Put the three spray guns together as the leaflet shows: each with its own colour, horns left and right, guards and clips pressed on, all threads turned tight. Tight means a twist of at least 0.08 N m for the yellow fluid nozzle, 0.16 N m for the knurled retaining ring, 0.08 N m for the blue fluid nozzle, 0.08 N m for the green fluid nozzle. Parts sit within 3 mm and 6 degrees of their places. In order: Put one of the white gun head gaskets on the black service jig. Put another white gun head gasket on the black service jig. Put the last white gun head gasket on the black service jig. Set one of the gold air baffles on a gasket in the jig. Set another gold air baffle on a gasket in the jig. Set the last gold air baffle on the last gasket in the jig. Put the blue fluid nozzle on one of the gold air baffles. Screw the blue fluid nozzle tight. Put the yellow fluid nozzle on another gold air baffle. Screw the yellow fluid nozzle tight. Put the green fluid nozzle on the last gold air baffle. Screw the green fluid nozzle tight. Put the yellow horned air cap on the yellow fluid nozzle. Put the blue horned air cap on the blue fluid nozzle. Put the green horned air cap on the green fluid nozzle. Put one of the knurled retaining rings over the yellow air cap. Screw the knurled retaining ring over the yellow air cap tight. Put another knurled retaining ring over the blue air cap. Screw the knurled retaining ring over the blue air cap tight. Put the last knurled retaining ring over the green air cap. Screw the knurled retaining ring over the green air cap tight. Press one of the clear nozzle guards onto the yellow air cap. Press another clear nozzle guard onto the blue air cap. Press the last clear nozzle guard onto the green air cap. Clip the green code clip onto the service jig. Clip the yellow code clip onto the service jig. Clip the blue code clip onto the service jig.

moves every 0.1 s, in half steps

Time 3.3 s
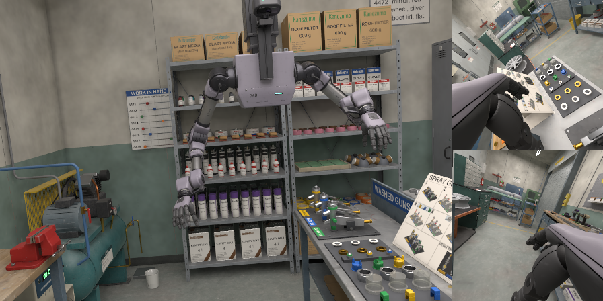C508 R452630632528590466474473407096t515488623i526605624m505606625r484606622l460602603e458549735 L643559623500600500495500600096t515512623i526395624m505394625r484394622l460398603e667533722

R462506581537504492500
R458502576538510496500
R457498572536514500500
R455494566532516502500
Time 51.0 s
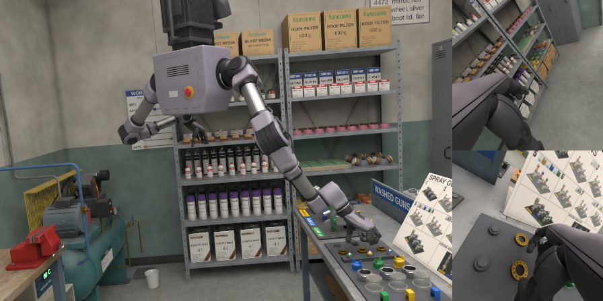C508 R613643569498600501594503467028t516517608i524576610m505544574r489540566l473538560e535537554 L457559773500600500439500421096t515512623i526395624m505394625r484394622l460398603e374533712

R497530500
R499526498498500501500
R499520498
R500514500
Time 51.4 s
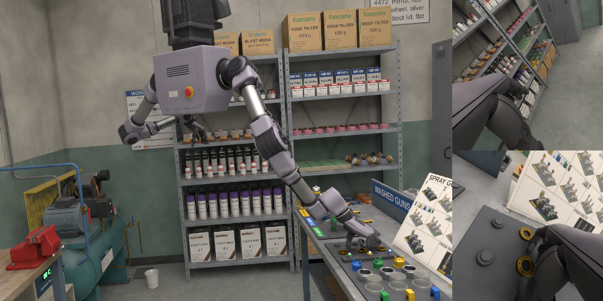C508 R613648568497600501594503467028t516517608i524576610m505544574r489540566l473538560e535542559 L457559773500600500439500421096t515512623i526395624m505394625r484394622l460398603e374533712

R500508500
hold
R498502501
hold
Rt500503500i500499501
Rt500507500i500496501
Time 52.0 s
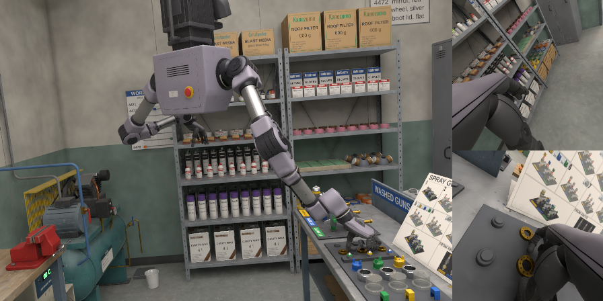C508 R613648568497600501594503467026t516518608i523575609m505544574r489540566l473538560e535542560 L457559773500600500439500421096t515512623i526395624m505394625r484394622l460398603e374533712

Rt500506500
Ri500495500
Rt500502500i500495500
Ri500495500
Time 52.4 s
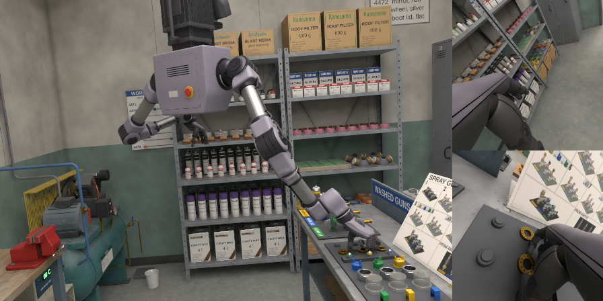C508 R613648569497600501594503467018t516524608i523570609m505544574r489540566l473538560e535542560 L457559773500600500439500421096t515512623i526395624m505394625r484394622l460398603e374533712

Rt500501500i500496500
Rt500497500i500500501
Rt500501499i500498499m500500499r500500499l500500499
Rt501505498i500495498m500500497r500500497l500500497
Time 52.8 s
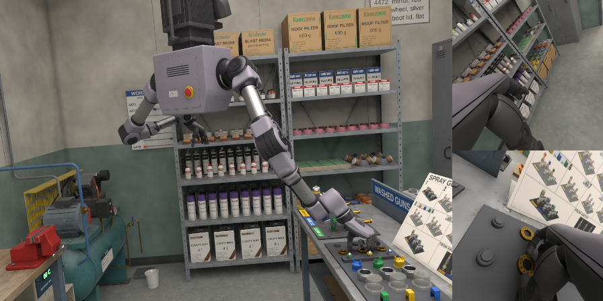C508 R613648569497600501594503467018t516523608i523569609m505544574r489540565l473538559e535542560 L457559773500600500439500421096t515512623i526395624m505394625r484394622l460398603e374533712

Rt501508498i500491497
R500496500m500500497r500500497
R500490500t500507499m500500497r500500497l500500498
R500480500t501508498m500500497l500500498
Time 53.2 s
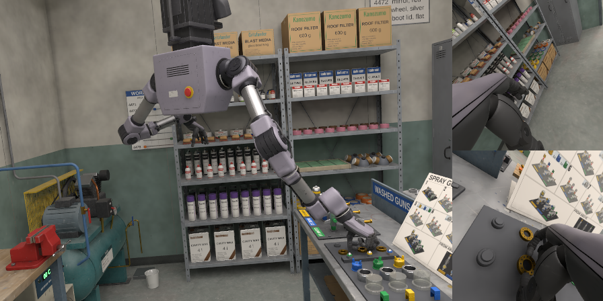C508 R613647569497600501594503467016t515525608i523567609m505544570r489540561l473538556e535542559 L456559773500600500439500421096t515512623i526395624m505394625r484394622l460398603e374533712

R500472503i499492498m500500497r500500497l500500498
R499460521500494500500t502508497m500500497r500501497l500500498
R499452544500488500500
R495444568500486500500m500500497r500501498l500501498
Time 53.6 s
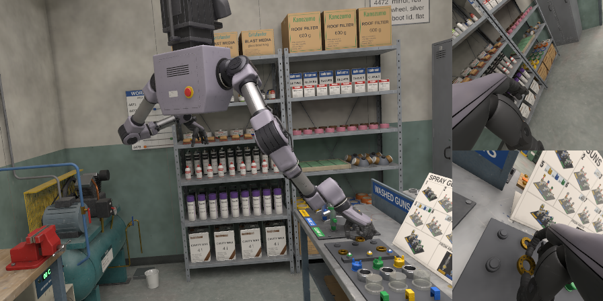C508 R612638575497600500596503473015t515525608i523567610m505544566r488541558l473538554e535536553 L457559773500600500439500421096t515512623i526395624m505394625r484394622l460398603e374533712

R494440583500486500500
R493436592500484500500m500500497r500501498l500501498
R493438592501482502500
R495440593501482502500
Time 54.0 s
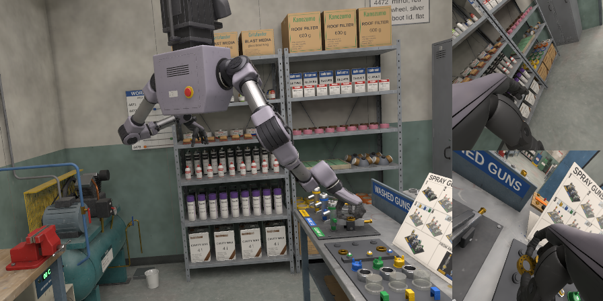C508 R611624595497600500599503485015t515525608i523567610m505544563r488542556l473539552e536533550 L456559773500600500439500421096t515512623i526395624m505394625r484394622l460398603e374533712

R494442596500484500500t502508498i499492496m500501499r500501499l500501499
R492446600500484500500
R492452600501484502500
R493462605501484502500
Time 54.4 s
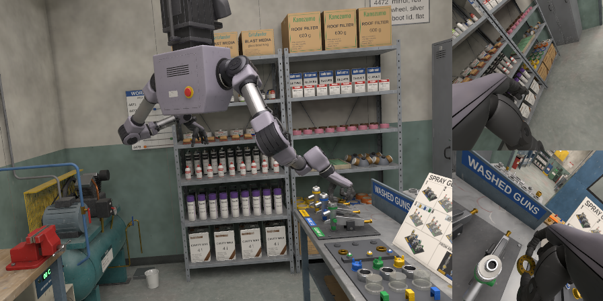C508 R609613616497600500600503497016t514525608i523567609m505545562r488543555l472540551e536538555 L456559773500600500439500421096t515512623i526395624m505394625r484394622l460398603e374534712

R493472605500486500500
R491480609500486500500
R491486611500484500500
R492494610500484500500
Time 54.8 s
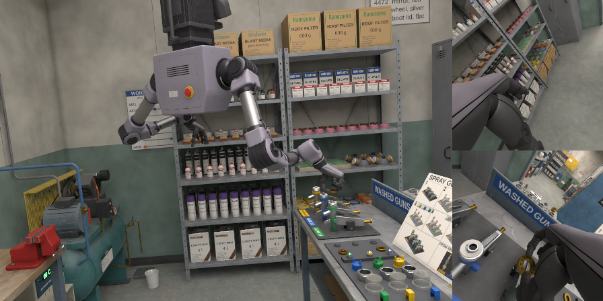C508 R607609640497600499600503508016t514525608i523567609m505545562r488543555l472540551e529552575 L456559773500600500439500421096t515512623i526395624m505394625r484394622l460398603e374534712

R492498610500484500500
R491498611502484499500
R491498609502484499500
R492498610501484502500
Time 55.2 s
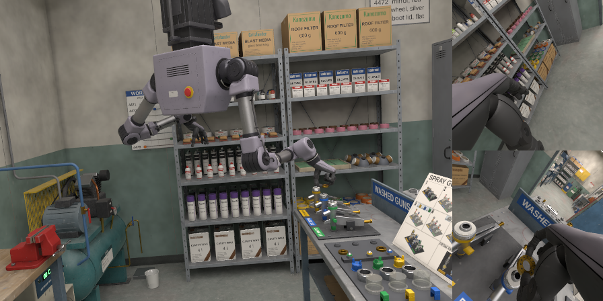C508 R605608664497600499598503520016t514525608i523567609m505545562r488543555l472540551e524561599 L456559773500600500439500421096t515512623i526395624m505394625r484394622l460398603e374534712

R494498612501484502500
R492500610500484500500
R490502607502484499500
R492506587502486499500
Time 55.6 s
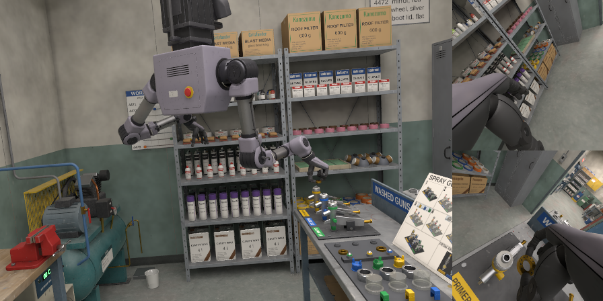C508 R603609688497600499595503532016t515525608i523567609m505545562r488543555l472540551e522561622 L456559773500600500439500421096t515512623i526395624m505394625r484394622l460398603e374534712

R497512561500488500500
R498522530500492500500
R499524508
R499518498
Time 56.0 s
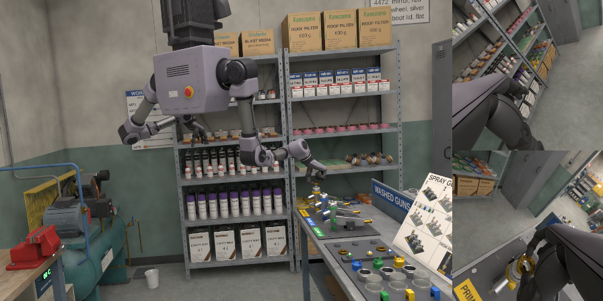C508 R602613694497600498593503536016t514525608i523567609m505545562r488543555l472540551e523560629 L456559773500600500439500421096t515512623i526395624m505394625r484394622l460398603e374533712

hold
hold
hold
hold
R502504499
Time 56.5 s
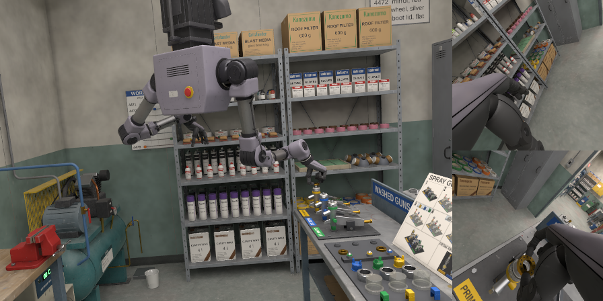C508 R603613694497600499593503536016t514525608i523567609m505545562r488543555l472540551e523560628 L456559773500600500439500421096t515512623i526395624m505394625r484394622l460398603e374533712

R502508499
R502510499t503508497l500501500
R500510500
R500510500
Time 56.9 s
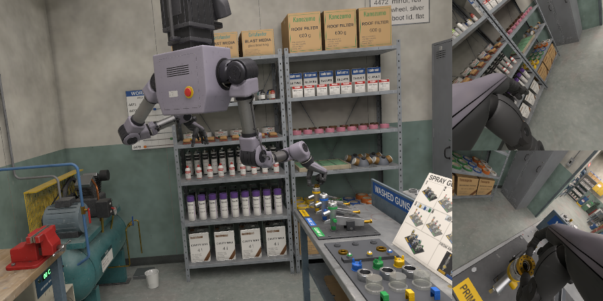C508 R603616694497600499593503536016t515525608i523567609m505545562r488543555l472540551e523560628 L456559773500600500439500421096t515512623i526395624m505394625r484394622l460398603e374533712

R500510500
R500510500
R500510500
R500500500
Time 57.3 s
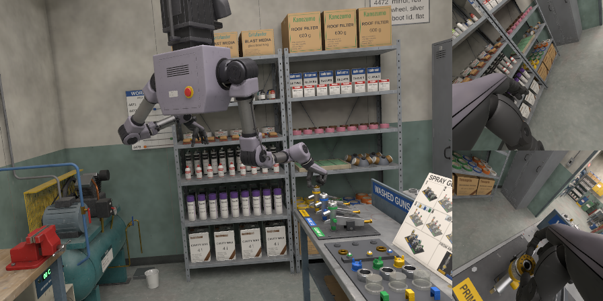C508 R603617694497600499593503536016t515525608i523567609m505545562r488543555l472541551e524560628 L457559773500600500439500421096t515512623i526395624m505394625r484394622l460398603e374533712

hold
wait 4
Rt502508498i499493497
R499502498t501503499i500497499
Rt500499500i500500501
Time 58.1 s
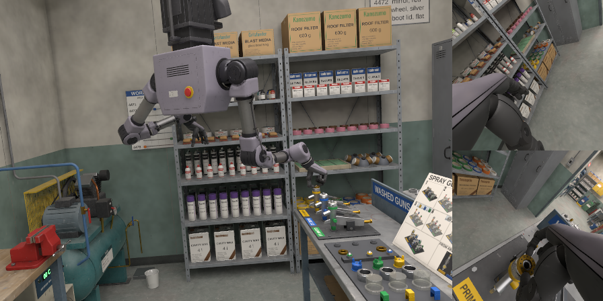C508 R603617694497600499593503536016t515525608i523567609m505545562r488543555l472541551e524560628 L457559773500600500439500421096t515512623i526395624m505394625r484394622l460398603e374533712

Ri500501500
R500498500t500499500
R500494500t500499500i500501499
R500486500t500498500i500502500
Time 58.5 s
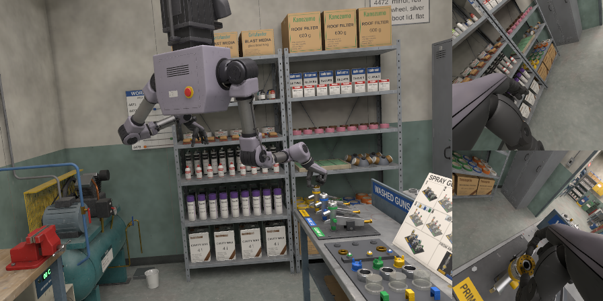C508 R603616693497600499593503536019t515523608i523569609m505545562r488543555l472541551e524560628 L456559773500600500439500421096t515512623i526395624m505394625r484394622l460398603e374533712

R500480500t500494500i500506500m500500502r500499502l500499501
R500468500t500493500i501507500m500499506r500499505l500499504
R500460497500502500500t500495500m500498507r500497506l500499504
R504462479500506500500i500503500m500499507r500498507l500499505
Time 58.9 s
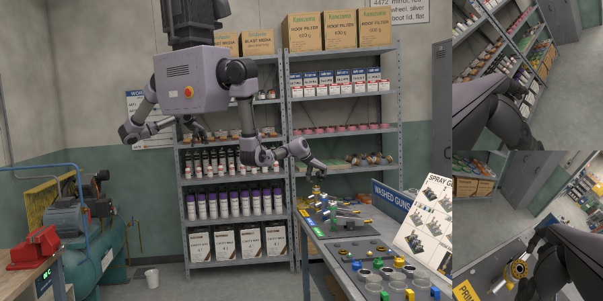C508 R603610693497600499594503535028t515516608i524575609m505543568r488541560l472539554e523560628 L457559773500600500439500421096t515512623i526395624m505394625r484394622l460398603e374533712

R507472454500510500500m500500506r500499505l500499504
R513482423500516500500r500500504l500499504
R519490404500520500500l500499503
R520496396500520500500m500500501
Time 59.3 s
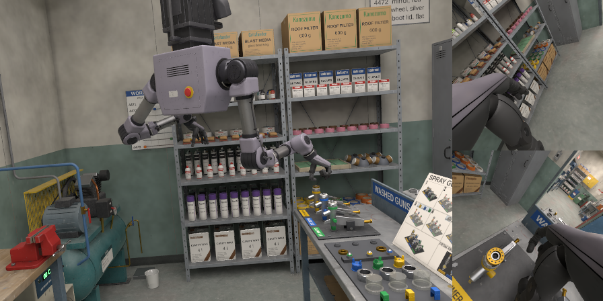C508 R606605678497600500597503524029t515516608i524576609m505543573r489540565l473538559e524562616 L457559773500600500439500421096t515512623i526395624m505394625r484394622l460398603e374533713

R520502393500520500500
R522506391500522500500
R523510393500520500500
R526512391498520501500
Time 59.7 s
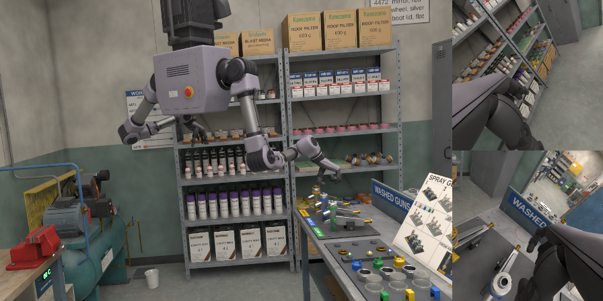C508 R610606655497600501600503509029t515516608i524576609m505543574r489540566l473538560e529559594 L457559773500600500439500421096t515512623i526395624m505394625r484394622l460398603e374533713

R527516392497520500500
R528518397499520498500
R525520396500520500500
R527524395500520500500
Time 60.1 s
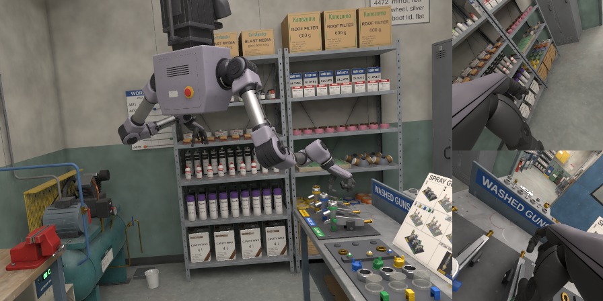C508 R616610631497600501600503494029t515516608i524576609m505543574r489540566l473538560e537550573 L456559773500600500439500421096t515512623i526395624m505394625r484394622l460398603e374533713

R525528396500518500500
R522530401500518500500
R522534399500520500500
R522538399499520498500
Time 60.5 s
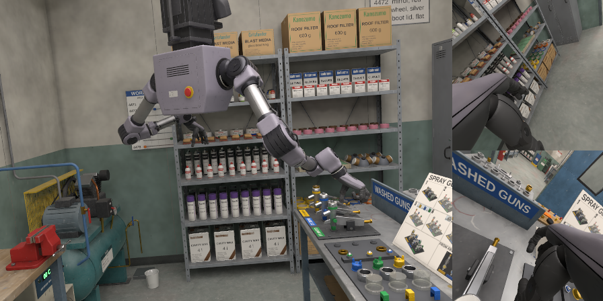C508 R622617609497600501598503480029t515516608i524576609m505543574r489540566l473538560e543539560 L457559773500600500439500421096t515512623i526395624m505394625r484394622l460398603e374533713

R521540400499520498500
R521542400500522500500
R520544403500522500500
R520546403500520500500
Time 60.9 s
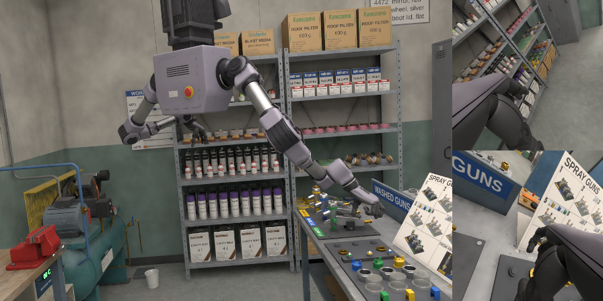C508 R627626587497600502593503464029t515516608i524576609m505543574r489540566l473538560e545535556 L457559773500600500439500421096t515512623i526395624m505394625r484394622l460398603e374533712

R518548407497520500500
R515544425497518500500
R508538445500514500500
R505534468
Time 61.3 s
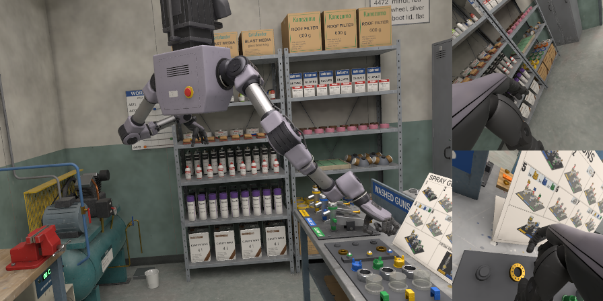C508 R630636570497600502588503452029t515516608i524576609m505543574r489540566l473538560e547538560 L456559773500600500439500421096t515512623i526395624m505394625r484394622l460398603e374533712

R501528489499502498500
R500516503
hold
hold
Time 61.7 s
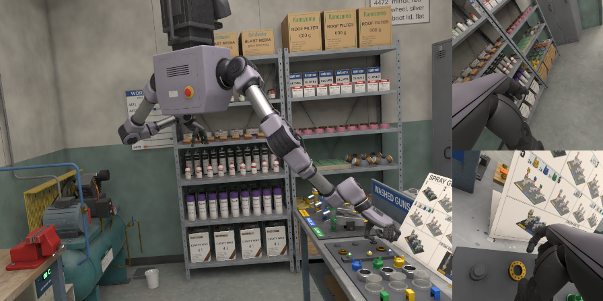C508 R630640569498600501587503451029t515516608i524576609m505543574r489540566l473538560e546541564 L456559773500600500439500421096t515512623i526395624m505394625r484394622l460398603e374533712

hold
R498514501t500501500i500499500
R498528501i500498500l500500499
R498532501i500499500l500499500
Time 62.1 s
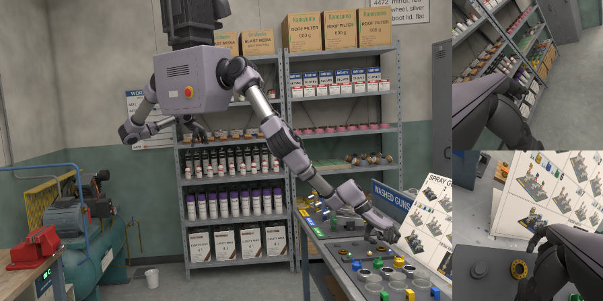C508 R630643569498600501587503452028t515517608i524576609m505543574r489540566l473538560e546543567 L456559773500600500439500421096t515512623i526395624m505394625r484394622l460398603e374533712

R500528500
R500522500
R500518500
Rl500501500
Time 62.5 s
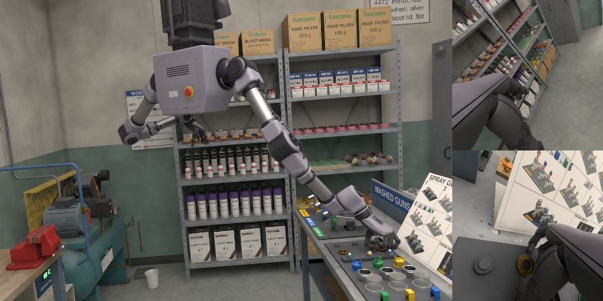C508 R630648569498600501587503452027t515517608i524575609m505543574r489540566l473537560e547547573 L456559773500600500439500421096t515512623i526395624m505394625r484394622l460398603e374533712

R500502500
Ri500501501
hold
Rt500503500i500499501
Rt500506500i499496501
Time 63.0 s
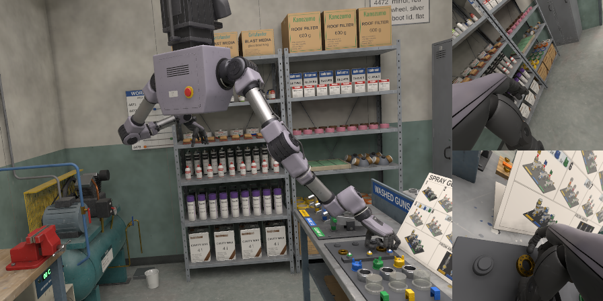C508 R630648569498600501587502451026t515518608i523574609m505543574r489540566l473538560e547547574 L457559773500600500439500421096t515512623i526395624m505394625r484394622l460398603e374533712

Rt500506500
Ri499495500
Ri499495500
Rt500502500i499495500
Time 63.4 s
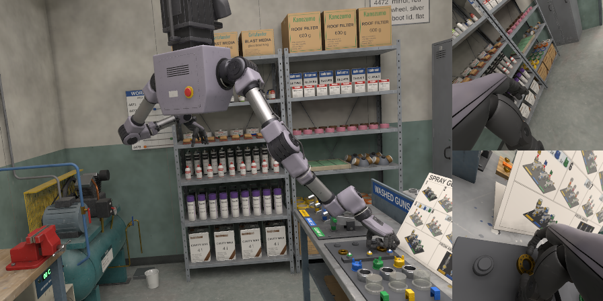C508 R630648569498600501587502451018t515523608i523569609m505543574r489540566l473538560e547547574 L457559773500600500439500421096t515512623i526395624m505394625r484394622l460398603e374533712

Ri499495500
Rt500497500i500498500
Rt501501499i500498499l500500499
Rt501505499i500495498m500500497r500500497l500500497
